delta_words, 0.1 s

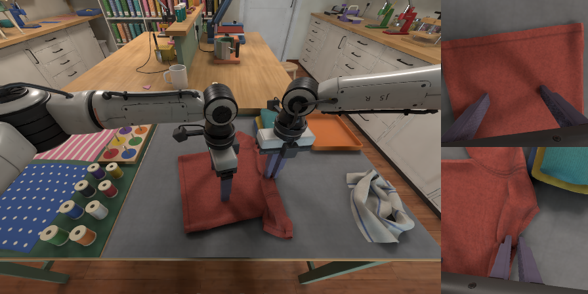R 157 421 297, 0 100 0, 99 0 11, 13. L -2 423 272, 0 100 0, -26 0 96, 101. Base. Head 0 46. Camera 1258, 0 72 70, 100 0 0

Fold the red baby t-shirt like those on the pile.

R left 2 down 2 close 2 L down 2 tipaway 0 E500501
